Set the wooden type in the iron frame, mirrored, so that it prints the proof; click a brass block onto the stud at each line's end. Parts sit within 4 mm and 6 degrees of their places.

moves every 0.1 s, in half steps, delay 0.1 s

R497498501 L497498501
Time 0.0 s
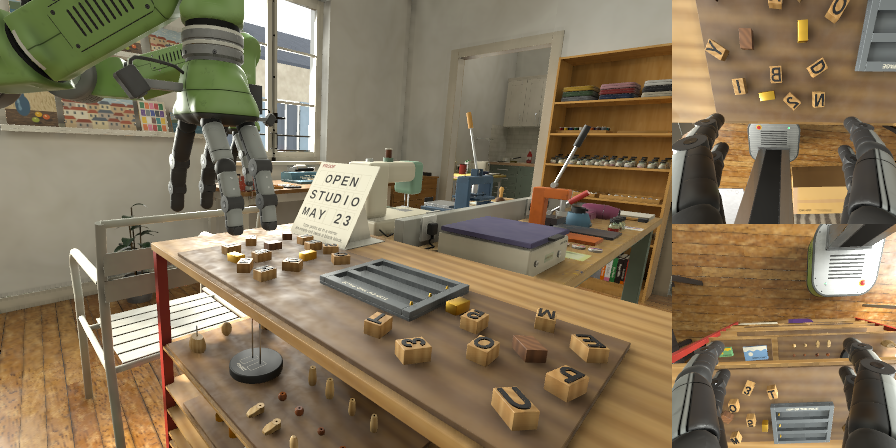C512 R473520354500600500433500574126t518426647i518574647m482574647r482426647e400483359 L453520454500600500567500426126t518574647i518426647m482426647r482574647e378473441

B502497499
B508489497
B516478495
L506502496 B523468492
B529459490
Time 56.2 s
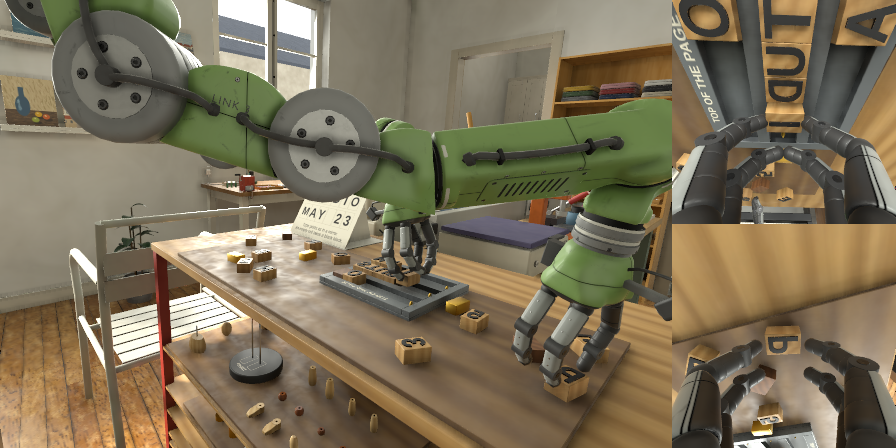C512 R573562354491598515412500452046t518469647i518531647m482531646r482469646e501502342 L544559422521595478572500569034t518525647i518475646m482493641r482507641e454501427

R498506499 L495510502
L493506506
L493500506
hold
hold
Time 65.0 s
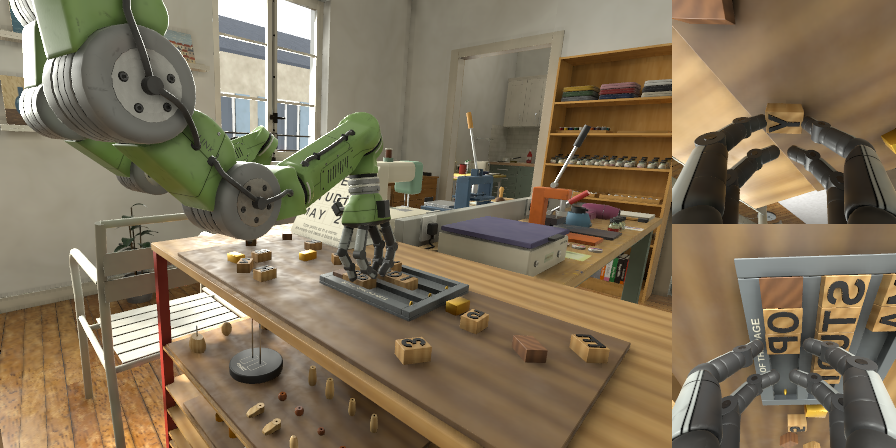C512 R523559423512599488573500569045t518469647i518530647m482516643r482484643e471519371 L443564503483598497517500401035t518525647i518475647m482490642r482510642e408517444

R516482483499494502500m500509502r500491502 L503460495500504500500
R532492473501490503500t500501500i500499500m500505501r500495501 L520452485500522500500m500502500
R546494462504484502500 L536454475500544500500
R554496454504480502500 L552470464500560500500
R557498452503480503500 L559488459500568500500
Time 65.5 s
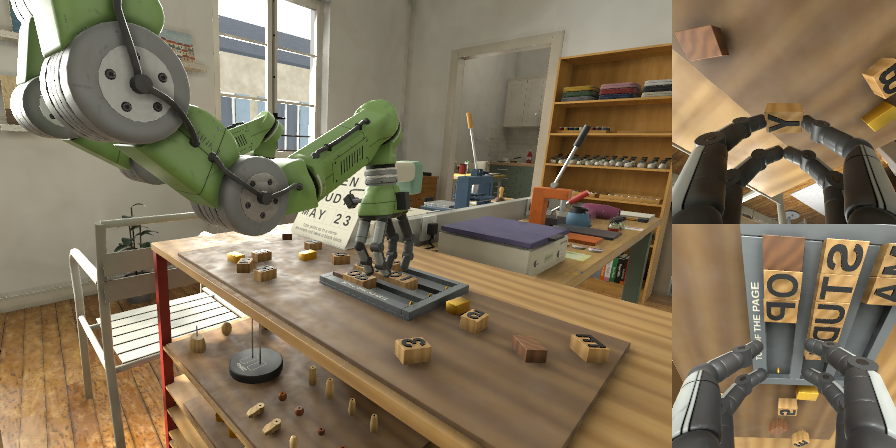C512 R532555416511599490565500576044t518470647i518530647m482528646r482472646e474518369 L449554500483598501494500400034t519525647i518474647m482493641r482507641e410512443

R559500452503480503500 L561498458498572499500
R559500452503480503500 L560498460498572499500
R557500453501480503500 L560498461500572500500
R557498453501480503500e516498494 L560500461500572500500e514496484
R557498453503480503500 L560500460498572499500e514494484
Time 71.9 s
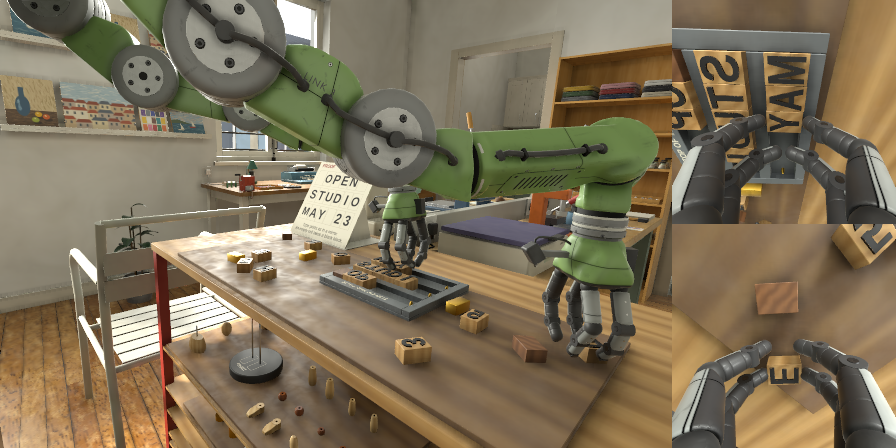C512 R591565371500600500502500600019t518481645i518516644m482526646r482474646e515500355 L545560443512599488572500569041t518528647i518471647m482490642r482510641e462485435

R492462503500496500500t500503499i500495499 L473480496502500501500t501500500i500501500m500486504r500514504
R475452515500478500500i500499500 L456490495m500492502r500509502
R461450528500460500500 L442492493503498503500m500495501
R446468537500444500500 L430498494
R438486544500434500500 L428498493503498503500
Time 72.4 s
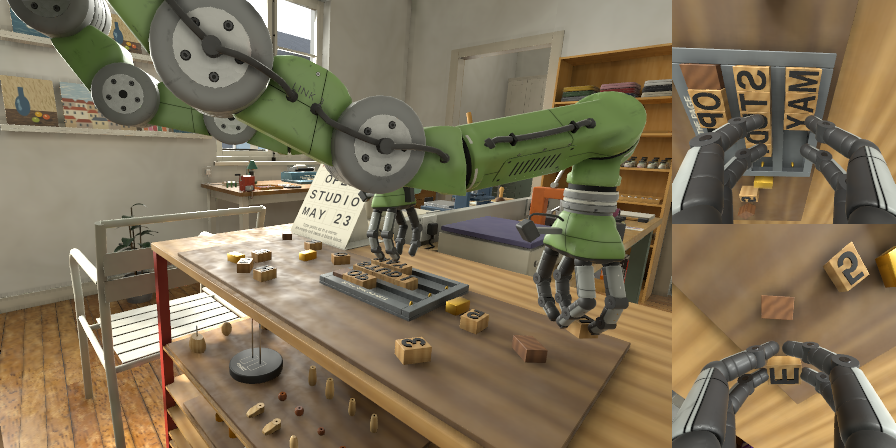C512 R587556374500600500487500599003t518488642i518506641m482525646r482475646e511502356 L537555442511599489572499570044t519530647i518470647m482472646r482528646e453492433

R434498547500430500500 L426500493504498506500
R434500547499430502500 L429500492504498506500
R434500547499432502500 L429502492503498503500
R436498548500432500500 L426502493503498503500
R434498547500430500500 L426502493504498506500
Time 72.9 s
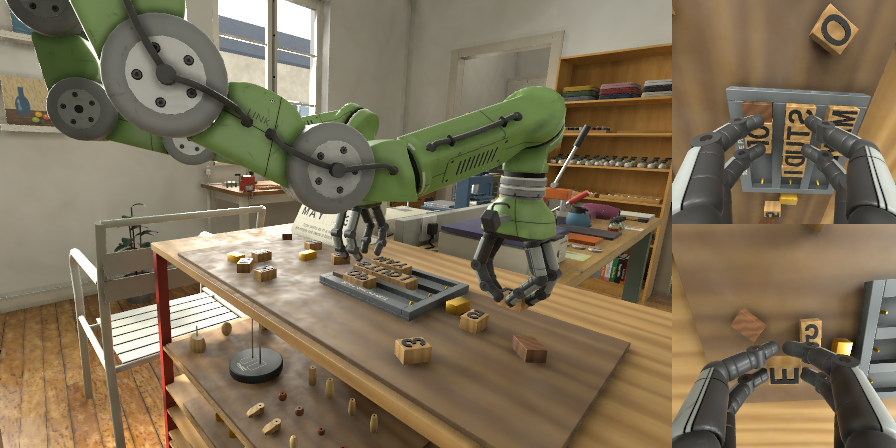C512 R570555386500600500430500572003t518488642i518506641m482525646r482475646e499508360 L518555440509599493570499571044t519530647i518470647m482471646r482529646e436501429

R434498547499430502500 L426500493504498506500
R434498547499430502500 L428502493502498505500
R437498546500430500500 L428502493502498505500
R435498545502432501500 L429502492504498506500
R435498545501432503500 L427502491504498506500
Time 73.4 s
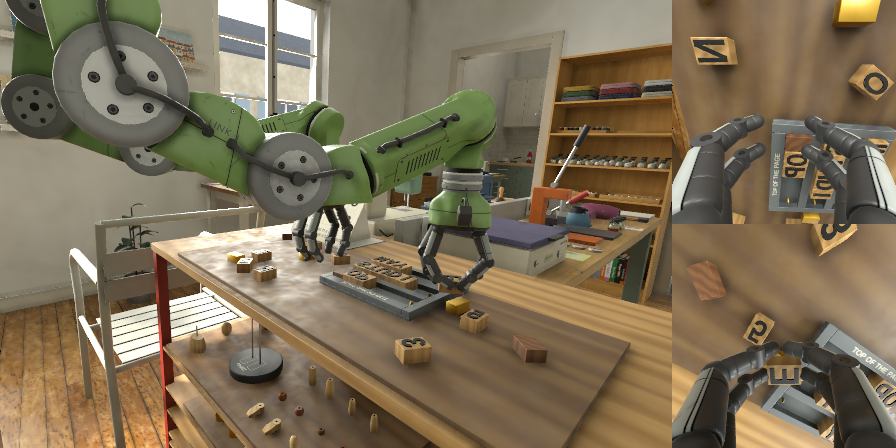C512 R553555399501600500401501514003t518488642i518506641m482525646r482475646e487511362 L498555438505600496569499573044t519530647i518470647m482471646r482529646e420506425

R437500546499430502500 L427502491505498504500
R437500546500432500500 L428504493503498503500
R439502542500436500500 L433510493502498505500
R445504538502440501500 L439514494502498505500
R458508529502454501500 L457516493503498503500
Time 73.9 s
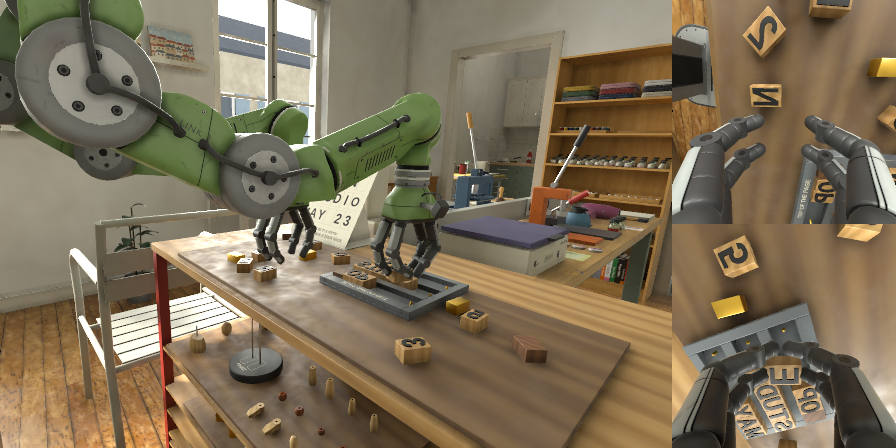C512 R536555411500600500412500452003t518488642i518506641m482525646r482475646e478511364 L479556435502600499567499574044t519530647i518470647m482471646r482529646e403508422

R473508521500470500500 L473514496
R487506509500486500500 L487508499
hold
hold
hold
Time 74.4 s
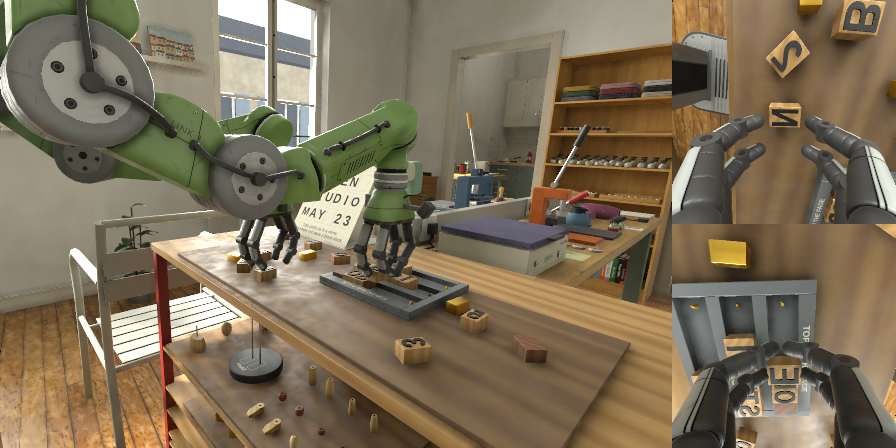C512 R529557416500600500427500431003t518488642i518506641m482525646r482475646e475512365 L472559435501600500567499575044t519530647i518470647m482471646r482529646e397509421

hold
hold
L499500497
L501502498
L501500498
R499498497
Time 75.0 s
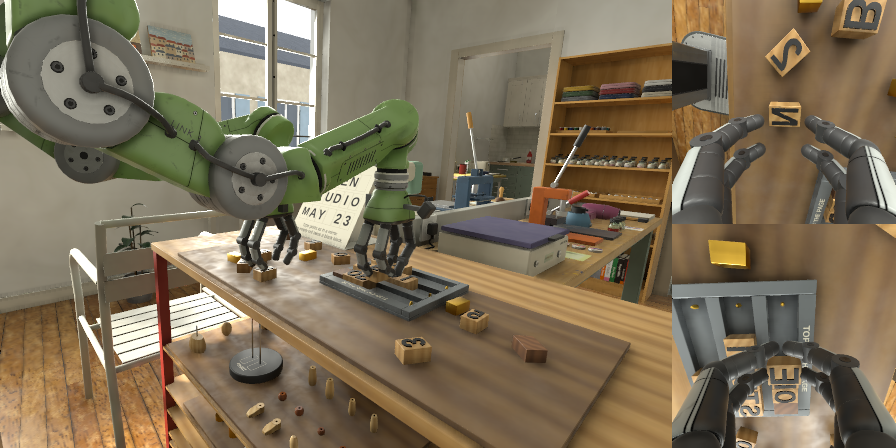C512 R529557416500600500427500432003t518488642i518506641m482525646r482475646e475512364 L473559435500600500567500575044t519530647i518470647m482471646r482529646e398509421

hold
L498500499
hold
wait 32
R497504501 L498506499t500501500i500499500m500498500r500502501
R497508503500498500500 L501512498
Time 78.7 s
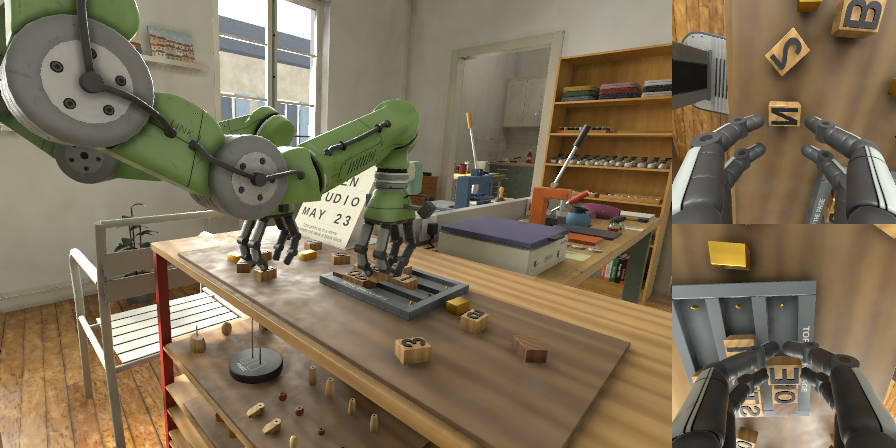C512 R530557416500600500427500432003t518488642i518506641m482525646r482475646e475512364 L473560435500600500567500575044t519530647i518470647m482471646r482529646e398509421

R499512502 L501514498r500502500e502498501
R500516500 L500514500
R498516499 L498512499500500500500
R496514498 L498508499
R498512499 L498506499
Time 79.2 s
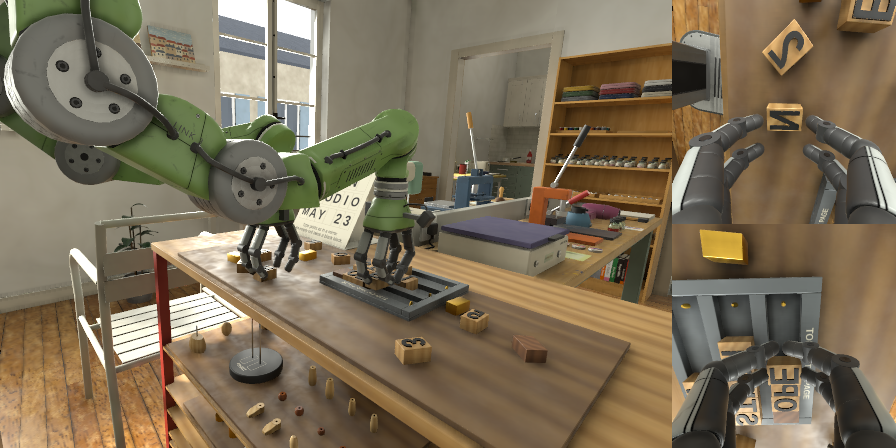C512 R529561416500600500428500431003t518488642i518506641m482525646r482475646e474513364 L473563434500600500567500575045t519531647i518469647m482469646r482531646e398510421

R497512501 L498506499
R495508502 L498504499
R494500504
R494498504
hold
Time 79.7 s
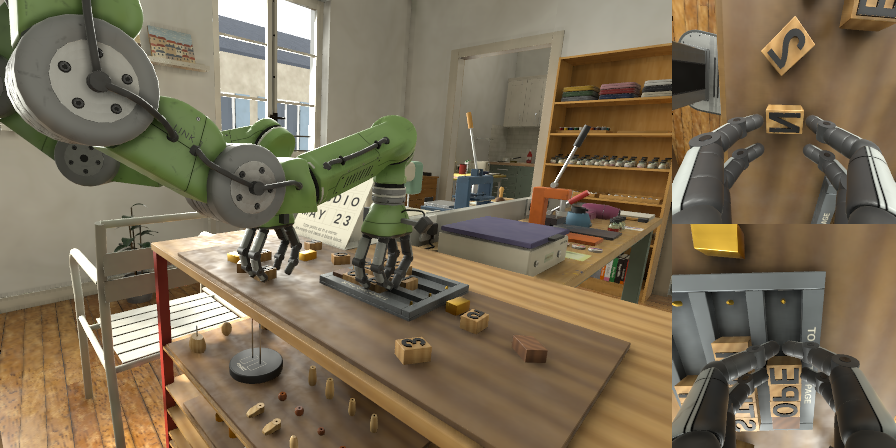C512 R529563417500600500428500431003t518488642i518506641m482525646r482475646e474514364 L473565434500600500567500575045t519531647i518469647m482469646r482531646e398511421

hold
R498498499
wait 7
R498500499t500499500i500501500m500482494r500518494 L498500499t500495500i500505500m500504500r500496500
Rt500494502i500508503m500489497r500511497 Lt500489500i500511500m500510500r500490500
Rt500487504i500518506m500499500r500501500 L498500499t500487500i500513500m500512500r500488500
Rt500485503i500521505m500504500r500496500 Lt500500499i500500499m500511500r500489500
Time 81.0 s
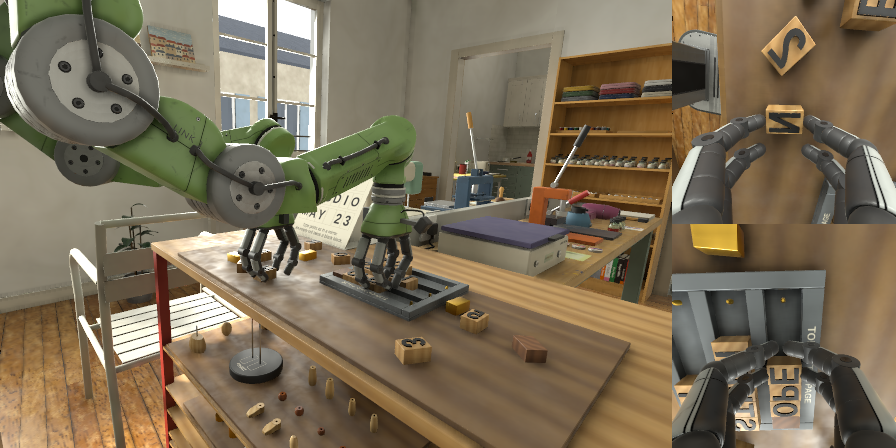C512 R529563417500600500428500431007t518486643i518508641m482525646r482475646e474514364 L473565434500600500567500575037t519526647i518473647m482473647r482527646e398511421

R498498499t500489502r500496501 Lt500494497i500510496m500504498r500496498
R498494499m500504501 Lt500488496i500518494m500508496r500492496
R498476499m500502500r500497500 Lt500484495i500523493m500512494r500488494
R501462498r500498500 L500496500i500522493
R509468489500494500500m500499500r500499500 L500480500m500506498r500495498
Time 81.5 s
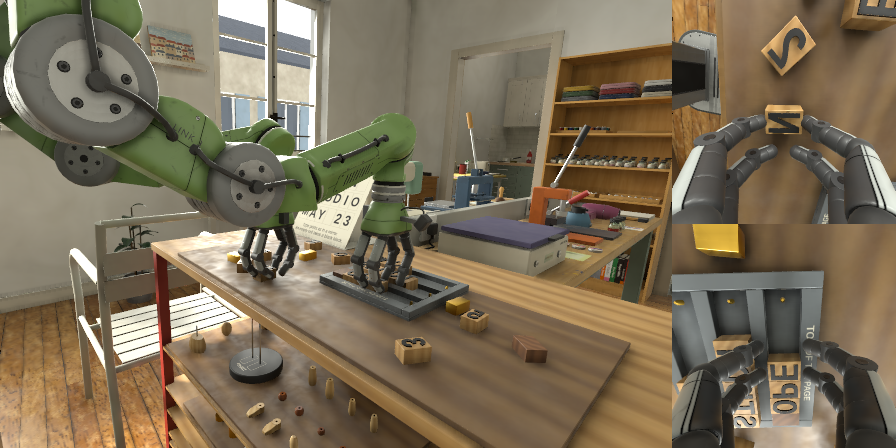C512 R529561417500600500428500431042t518471647i518529646m482530647r482470647e474513364 L473565434500600500567500575035t519525647i518474647m482488643r482512643e398511421

R522480475500488500500r500501500 L503462497m500501500
R546490453500478500500r500501500 L531454486
R565494435500470500500 L565454473500502500500
R578498426500464500500 L592470463500504500500
R582500421500462500500 L606488456500506500500
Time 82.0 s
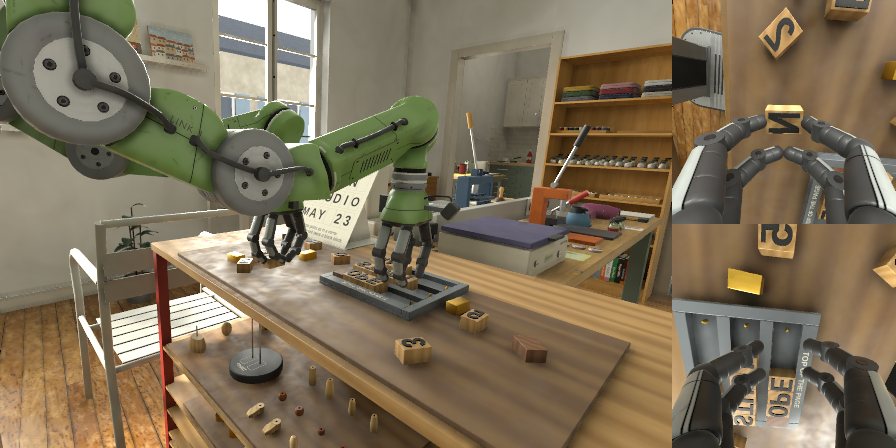C512 R538556408500600500439500421043t518471647i518529646m482529647r482470647e478510362 L480556432500600500567500574035t519525647i518474647m482493641r482508641e405507421

R583498419498460499500 L611498454500506500500
R581498420498460499500 L611498454500504500500
R581498420501460498500 L609498453499504497500
R580498422501460498500 L609498455500506496500
R576502425499462497500 L603500457
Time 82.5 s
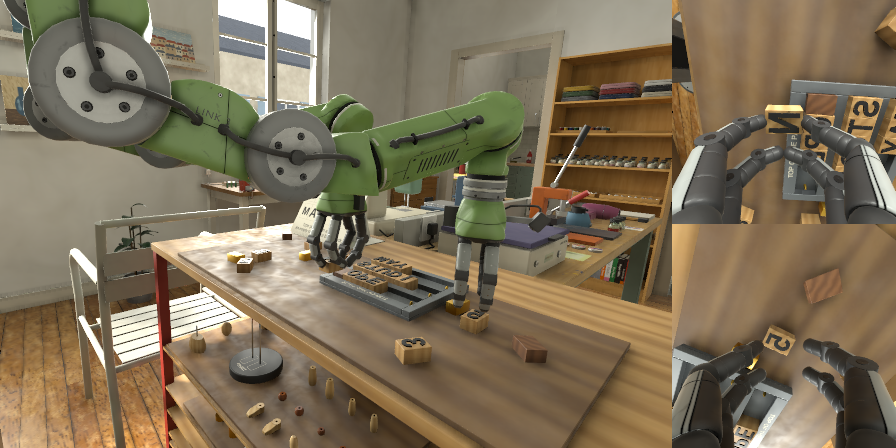C512 R562556387499600501472500404043t518471647i518529646m482529647r482470647e491504358 L511555420498600500570501571035t519525647i518474647m482493641r482508641e435501419

R568506432498466499500 L595504462499504497500
R549512450498476499500 L571508471
R529514470499484497500 L546510481
R510508487 L519508493
R499498497501498498500
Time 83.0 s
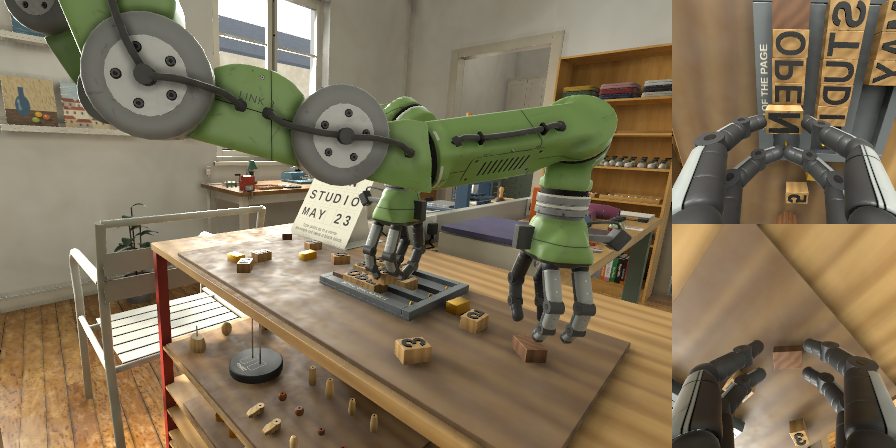C512 R578559371499600500499500400043t518471647i518529646m482529647r482470647e503499353 L533556411498600500573501569035t519525647i518474647m482493641r482508641e456490415

L495500502
hold
R497500501t500498500i500502500m500502500r500499500
R498506499 L500502500500502500500
R496512498 L500506500
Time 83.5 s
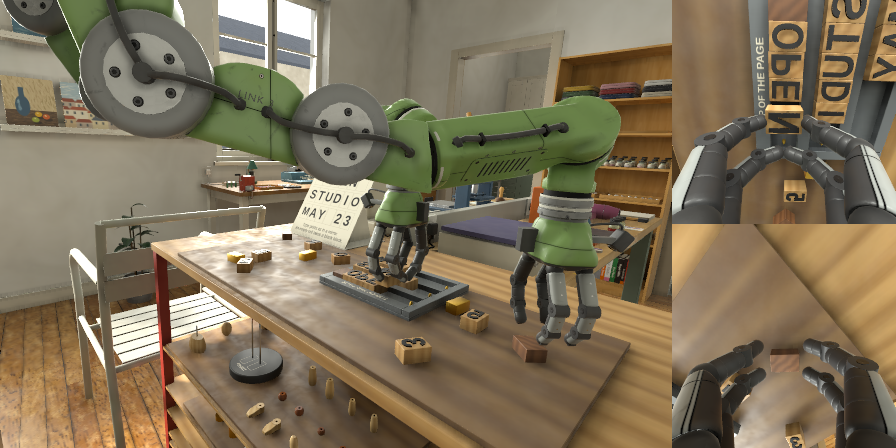C512 R579559371500600500500500400043t518470647i518529646m482529647r482470647e503499353 L534557411500600500573500569035t519525647i518474647m482493641r482508641e457490415

R496514498r500499500 L497512501
R496512500 L496514500
R497510501 L496514500
R497510501 L497512501
R496510500 L497512503
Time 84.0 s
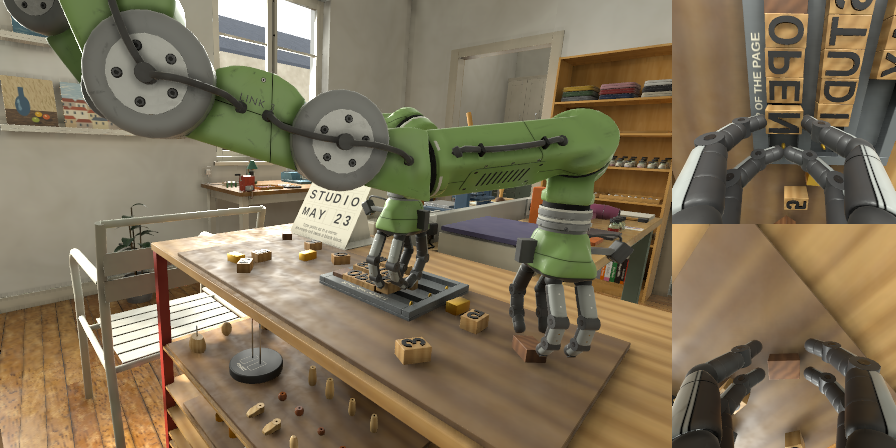C512 R579563370500600500500500400046t518469647i518531646m482531647r482469647e503501353 L534560411499600500573500568035t519525647i518474647m482493641r482508641e457491415

R496508500 L495512502
L492508503
L491502505
hold
hold
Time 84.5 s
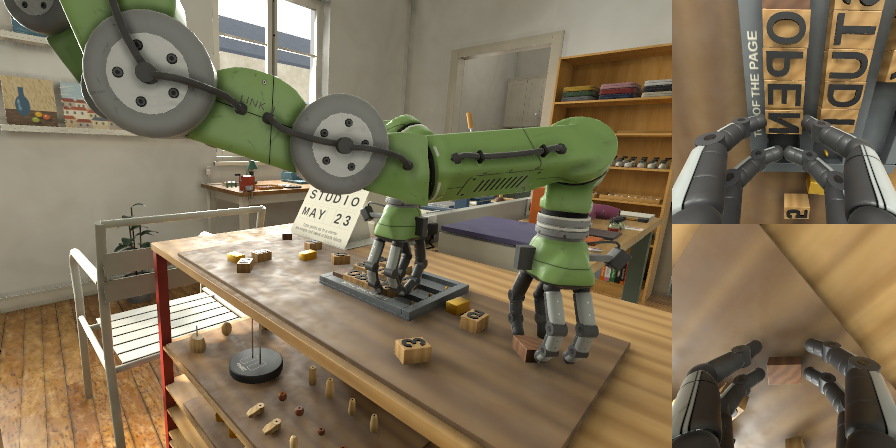C512 R579565370500600500500500400046t518469647i518531646m482531647r482469647e503501353 L534563412500600500573500568035t519525647i518474647m482493641r482508641e457492416

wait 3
R498498499t500506500i500495500m500494500r500506500 L495500502t500492498i500511497
R498500499t500511500i500489500m500489500r500511500 Lt500499500i500501500
Rt500512500i500489500m500488500r500512500 Lt500501500i500499500m500499500r500501500
Rt500504500m500499500r500501500 Lt500502500i500499500m500498500r500502500
Rt500500499i500498499m500494498r500507498 Lt500502500i500498500m500497500r500503500
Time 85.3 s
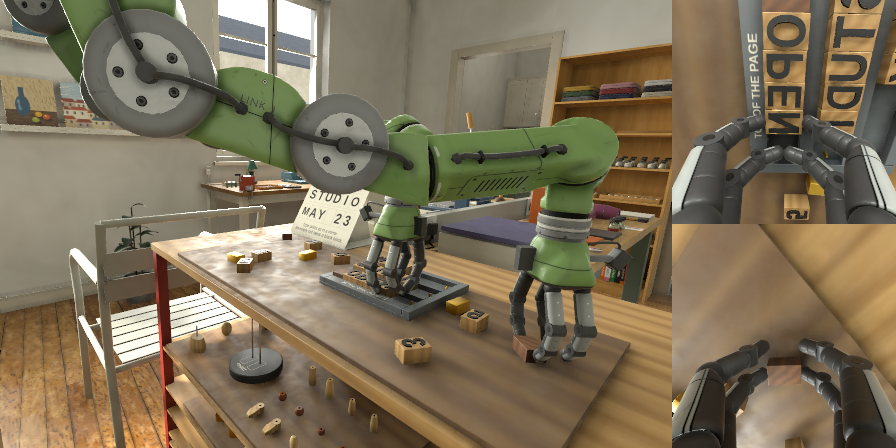C512 R579565370500600500500500400028t518479647i518522646m482526648r482474648e503501353 L533563412500600500573500568037t519526647i518473647m482492641r482508641e456493416

Rt500504497i500493497m500486495r500514495 L497494501t500502500i500497500m500496501r500504501
Rt500510495i500487494m500479492r500521492 L497478501t500505500i500494500m500487503r500513503
R497494501i500488495m500479492r500521492 L497462501t500504500i500496500m500484504r500515504
R497480501t500505498m500479493r500521493 L492462507t500501500i500499500m500486504r500514504
R495462506500502500500t500501500i500498500 L484470517t500498500i500502500m500491503r500509503
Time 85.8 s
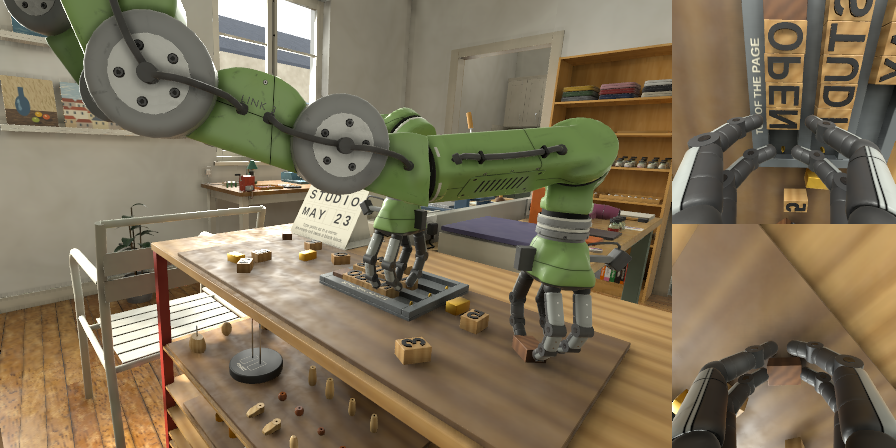C512 R579565370500600500500500400005t518488642i518509641m482525646r482475646e503501353 L533559412500600500573500568047t519531647i518468647m482481644r482520644e456492416

R485450528500510500500 L468480536m500495501
R474448556500520500500 L454486556i500502500r500503501
R462466582498528499500 L447492568
R458484597498534499500 L443496571m500499500
R455496603500536500500 L443500571
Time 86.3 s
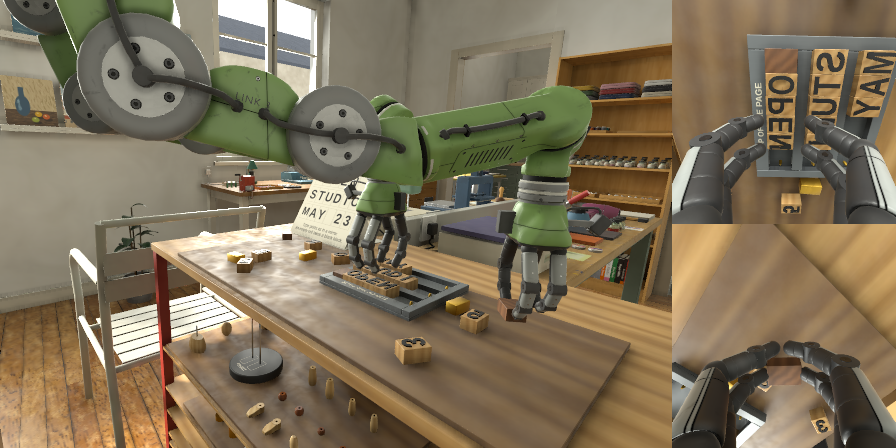C512 R574555381500600500487500401003t518489642i518507641m482525646r482475647e500499358 L525554423500600500573500568043t519529647i518470647m482471646r482529647e447496421

R457498603502536501500e495506524 L443500571e457508526
R455500603502536501500 L443500571e457504526
R455498603500538500500 L442500573
R455498603500538500500 L442500573
R458498602500536500500 L443500571
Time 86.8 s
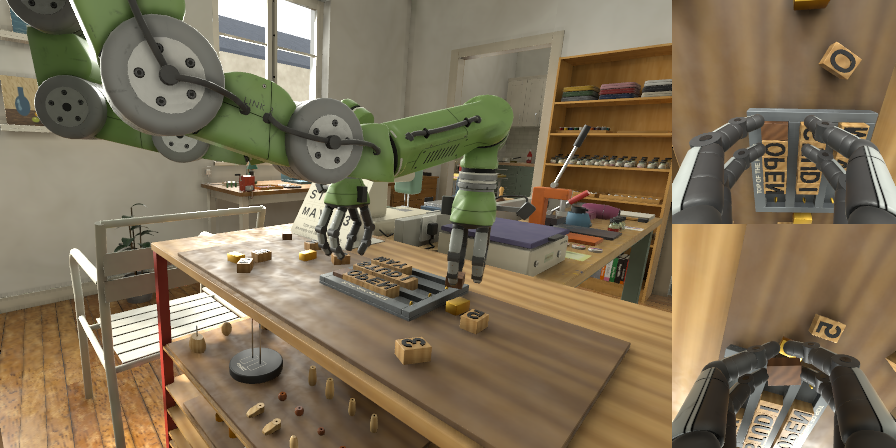C512 R562555409500600500453500411003t518489642i518507641m482525646r482475647e496501370 L509554443500600500573500568043t519529647i518470647m482471646r482529647e434500428

R458500597502534501500 L447500568
R462504588503532499500 L452500562
R470508565501524498500 L463498547
R479510541500516500500 L473498530
R489506519 L487498514
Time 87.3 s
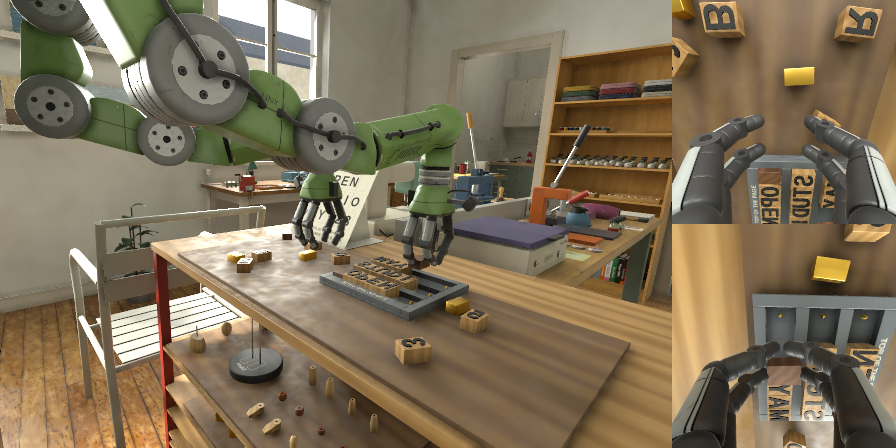C512 R552556434500600499430499429003t518489642i518507641m482525646r482475647e495499382 L496554460500600500573500568043t519529647i518470647m482471646r482529647e424501432

R497502503503502499500 L497498503
R499500497
hold
hold
hold
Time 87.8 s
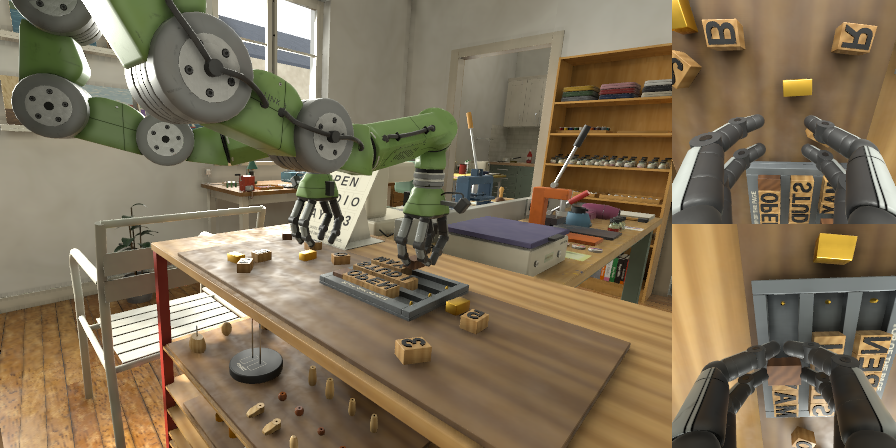C512 R551557437500600500427500432003t518489642i518507641m482525646r482475647e494499383 L495554462500600500573500568043t519529647i518470647m482471646r482529647e424501433

hold
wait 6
R498502499
R498506499
R498512499
R498516499
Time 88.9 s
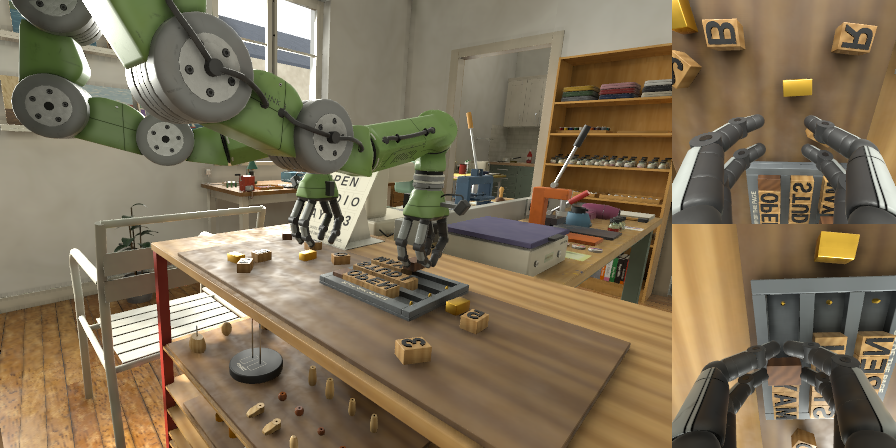C512 R551558437500600500427500431003t518489642i518507641m482525646r482475647e494499383 L495554462500600500573500568043t519529647i518470647m482471646r482529647e424501433

R499514497
R499512497
R498510499
R496508500
R494502504
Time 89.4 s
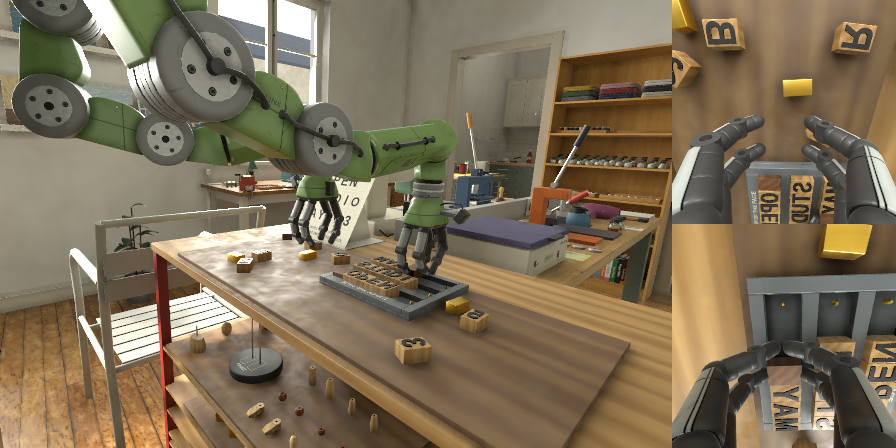C512 R551562437500600500427500431003t518489642i518507641m482525646r482475647e494500383 L495554462500600500573500568043t519529647i518470647m482471646r482529647e424501433

R494500504
R495498502
hold
hold
hold
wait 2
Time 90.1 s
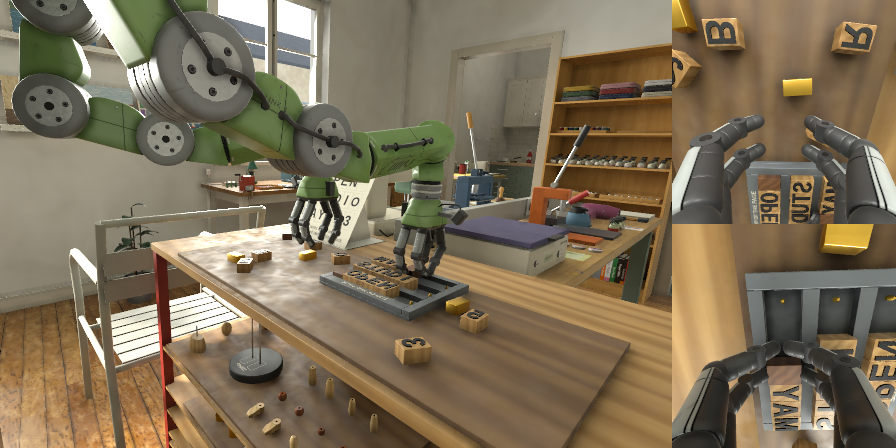C512 R550563437500600500427500431003t518489642i518507641m482525646r482475647e494500384 L495554461500600500573500568043t519529647i518470647m482471646r482529647e424501433

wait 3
L497500503501498498500
R496500500t500498501i500502501m500482494r500518494 L492500512501494498500t500502500i500499500m500498501r500502500
Rt500491503i500511504m500491498r500509498 L488500525500488500500
Rt500484504i500519505m500501500r500499500 L484500545500480500500m500499500
Rt500485503i500519504m500504500r500496500 L479502561500472500500i500499500
R497498501m500504500r500496500 L476502572500468500500
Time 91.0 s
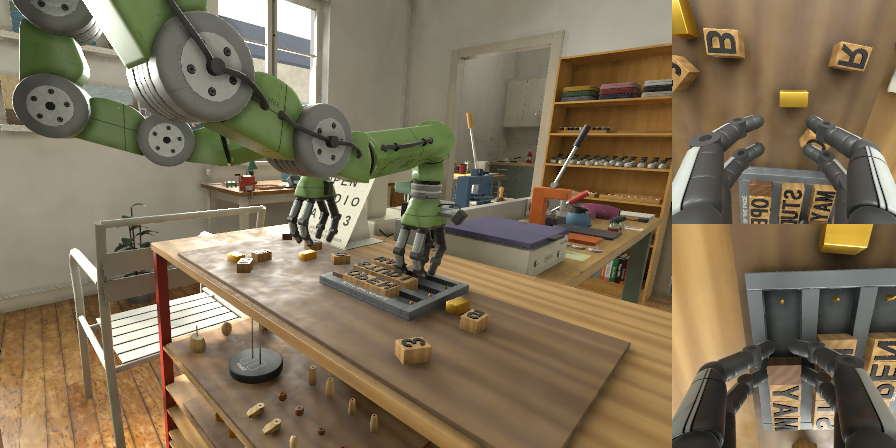C512 R550563437500600500427500432021t518480645i518517645m482526647r482474647e494500384 L493555467500600500567500575046t519531647i518470647m482469647r482531647e423502435

R498494499m500504500 L474502576500466500500
R499478497m500502500 L474502576500464500500
R496462498 L474502576500464500500
R482464501498510499500m500499500 L474502576502466501500
R464478501496522498500 L474500576503466499500
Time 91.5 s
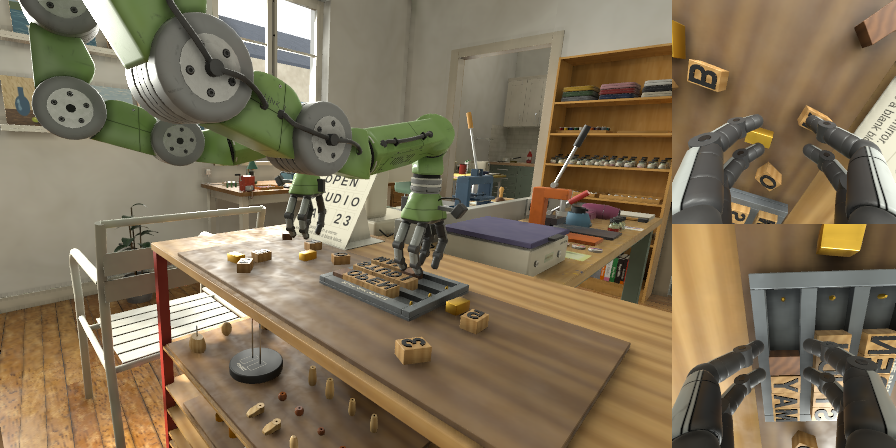C512 R550559438500600500427500431042t518471646i518529647m482530646r482470647e494499384 L486556488500600499539501592046t519531647i518469647m482470647r482531647e423502443

R440488506495540497500 L474498576503464499500
R416494510493556497500 L474498576502464501500
R401496514493566497500 L474498576502466501500
R395498513490572498500 L474500576501466498500
R393498512489574499500 L476504571501468498500
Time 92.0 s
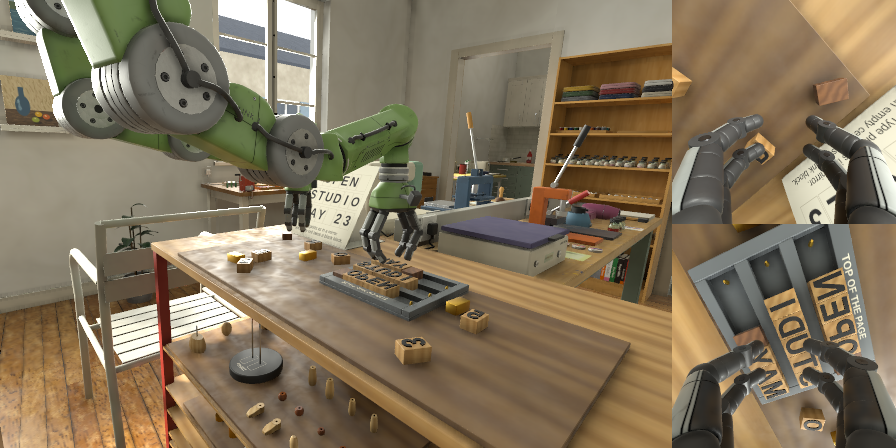C512 R532555440502600495406501467042t518471646i518529647m482529646r482470647e483505383 L479556509500600500507500600046t519531647i518469647m482469647r482531647e425500454

R393498512488572501500 L478510562502470501500
R394498515489572504500 L484512545502478501500
R395498513491574505500 L490514526502486501500
R396498511491574505500 L495508511
R394498511490574507500 L497500501
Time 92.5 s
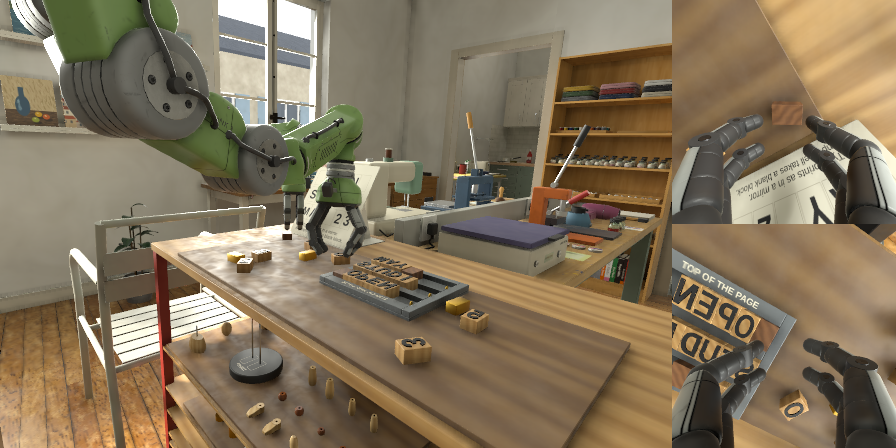C512 R503555444495599486406500534043t518471646i518529647m482529646r482470647e471508384 L474559524500600499483500599046t519531647i518469647m482469647r482531647e426498464

R394498511492572507500 L499496497501500498500
R394498511493572510500
R394498511495574511500
R396498511495574511500
R401502509497568512500
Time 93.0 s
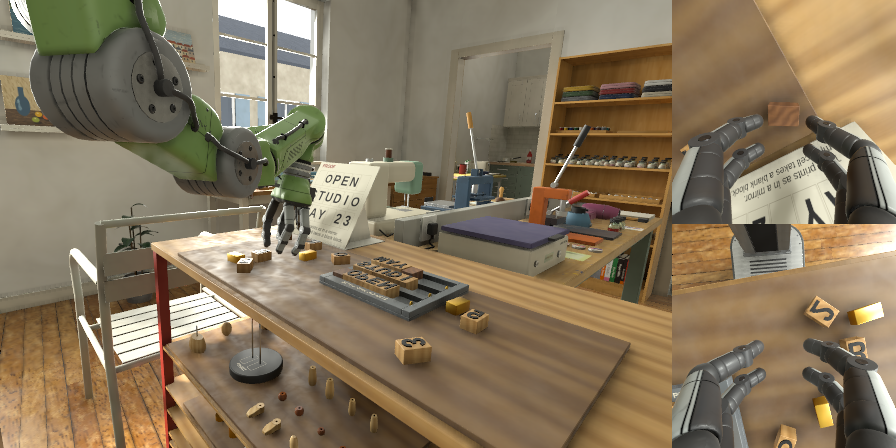C512 R474555447480597488449500586043t518471646i518529647m482529646r482470647e463509382 L474560525500600500483500598046t519531647i518469647m482469647r482531647e426498464

R411506507498562510500
R432512504498548508500
R457516502499530506500
R479510502501514503500
R494502499502504501500
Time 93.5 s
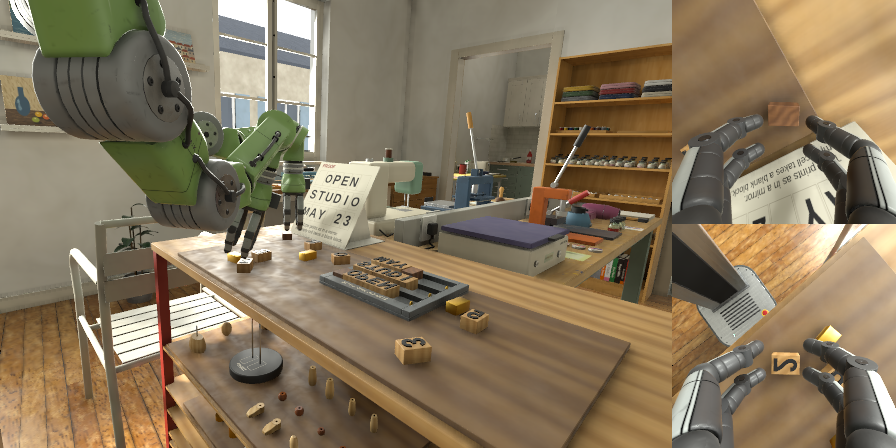C512 R453557450470595498496501600043t518471646i518529647m482529646r482470647e457520378 L474560525500600500483500598046t519531647i518469647m482469647r482531647e426498464

hold
hold
hold
hold
R502500496
L500496496
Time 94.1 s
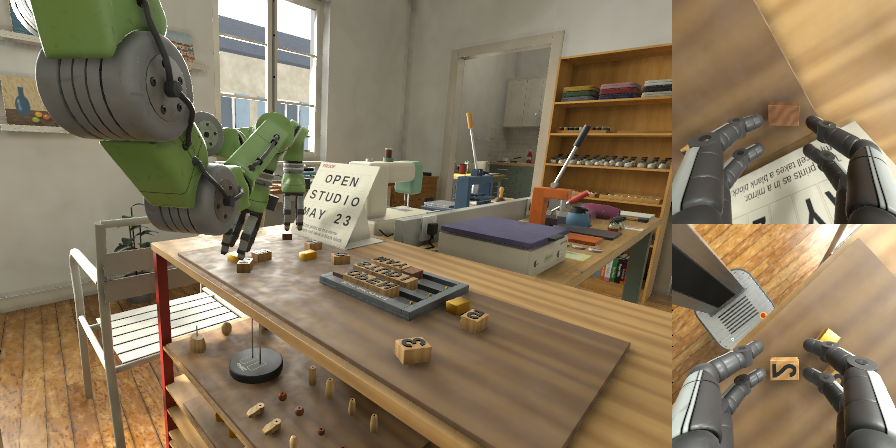C512 R452558450469595499498500600043t518471646i518529647m482529646r482470647e457521378 L474560525500600500483500598046t519531647i518469647m482469647r482531647e426498464

hold
hold
hold
R501506498t500498500i500502500m500502500r500499500 L501506498
R501512498500502500500 L501512498
R501514498 L499514497
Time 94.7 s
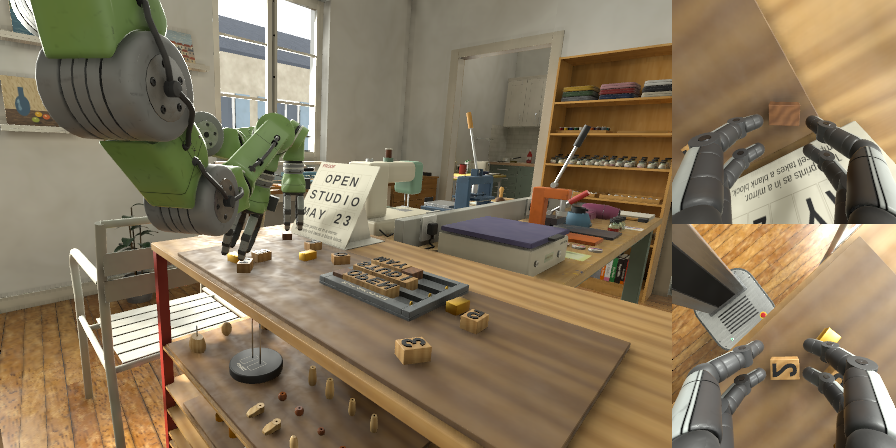C512 R453559450469595499498500600043t518470646i518530647m482530646r482470647e457521377 L474560525500600500483500598046t519531647i518469647m482469647r482531647e426498464

R501514498 L499512497
R501512498 L499512497
R499508497 L499512497
R499506497 L499508497
R499506497 L499506497
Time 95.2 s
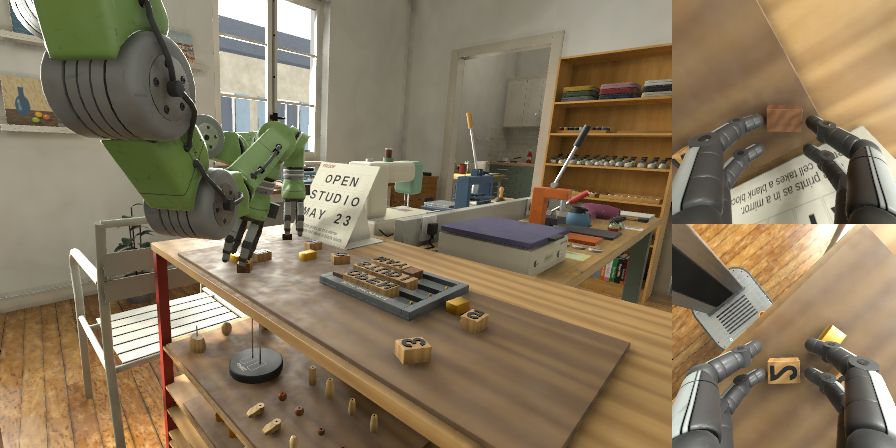C512 R453562450469595500499500600046t518469646i518531647m482531646r482469647e457522377 L474564524500600500483500598046t519531647i518469647m482469647r482531647e426500464

hold
hold
hold
R499500497t500505500i500494500m500495500r500506500
R499502497t500511500i500489500m500489500r500511500
Rt500512500i500488500m500488500r500512500
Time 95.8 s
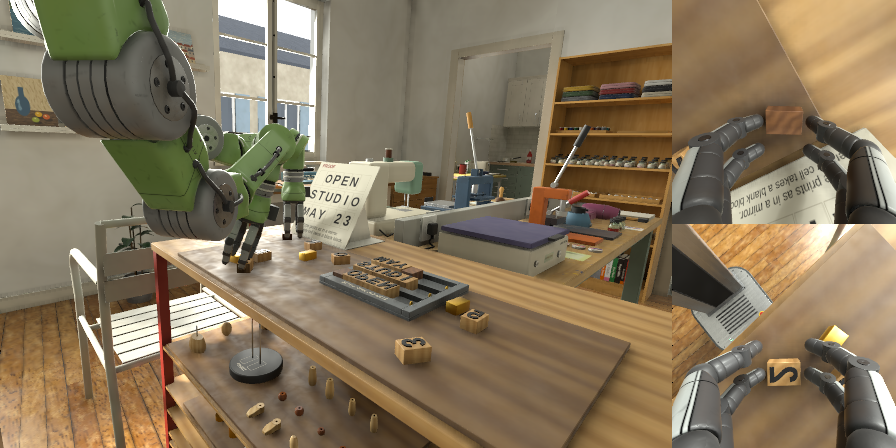C512 R453563450469595500499500600044t518470646i518530647m482530646r482470647e457523377 L474565525500600500483500598046t519531647i518469647m482469647r482531647e426500464

Rt500502500i500499500m500499500r500502500
Rt500499499i500497498m500494498r500507497
Rt500503498i500491496m500486495r500514495
Rt500510496i500484494m500479493r500521493
R499496497m500480493r500520493
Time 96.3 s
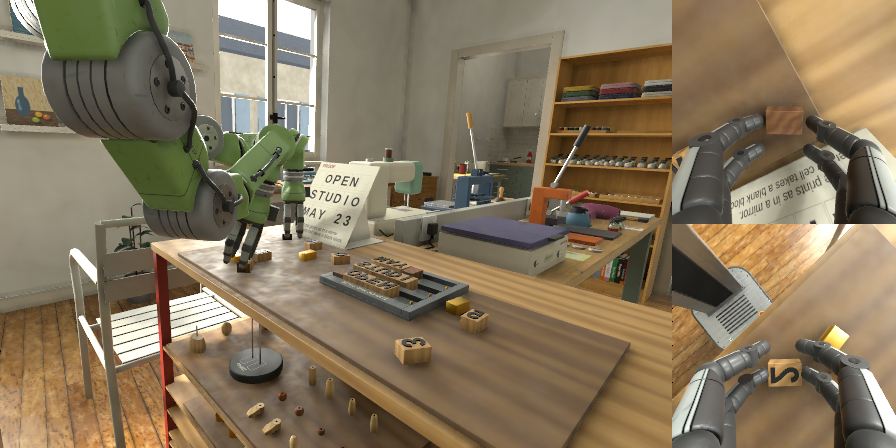C512 R453564450469595499499500600024t518479645i518518645m482526647r482475647e457523377 L474565524500600500483500598046t519531647i518469647m482469647r482531647e426500464

R502480496i500493497
R506464496502496501500t500501499i500498499
R528456493500480500500
R553456489500464500500t500499500i500501500
R578468488500450500500i500501501
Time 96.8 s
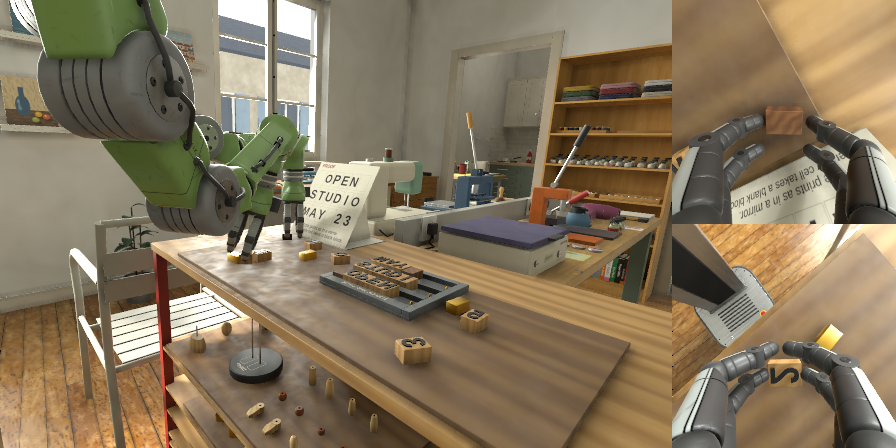C512 R456557449469595498493500600003t518488642i518506640m482526646r482475646e458520378 L474565524500600500483500598046t519531647i518469647m482469647r482531647e426500464

R594484482500438500500
R601494481500432500500
R604498480500432500500
R604498480501430498500
R601498481501430498500
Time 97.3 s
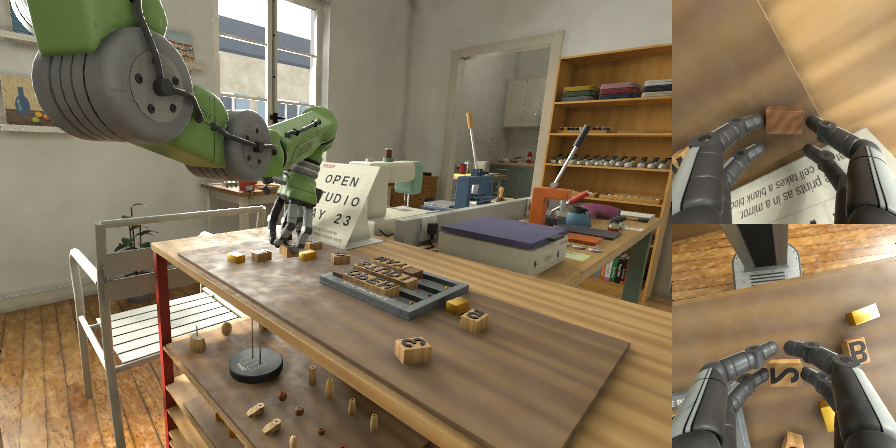C512 R481553445474595482441499581005t518487642i518508641m482526646r482475646e467501385 L474565525500600500483500598046t519531647i518469647m482469647r482531647e426500464

R601498481501430498500
R602498479501430498500
R602498479501432498500
R602498479501432498500e534462513 Le503500503
R602500479501430498500e532474508
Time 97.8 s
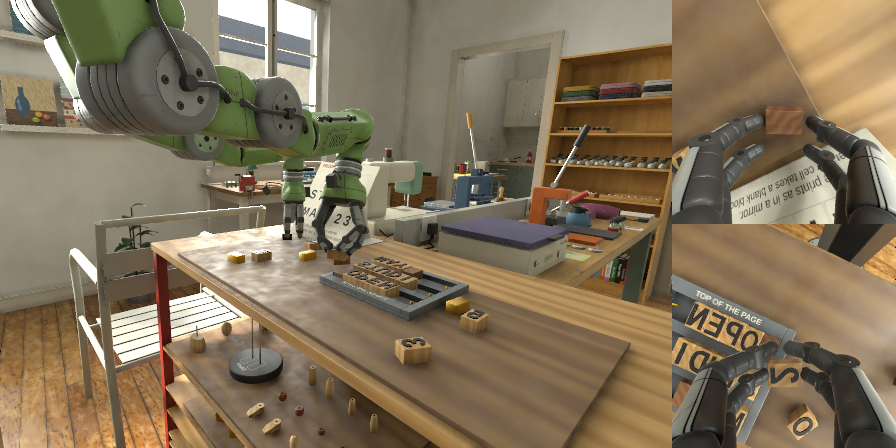C512 R509553440490595470404499529005t518487642i518508641m482526646r482475646e477491391 L474565525500600500483500598046t519531647i518469647m482469647r482531647e426500464

R601500481502430496500e530492503
R601500481502430496500e528508495 Le503500503
R604496480501430498500e530508492 Le503494503
R598500479501434498500
R591504480503438499500
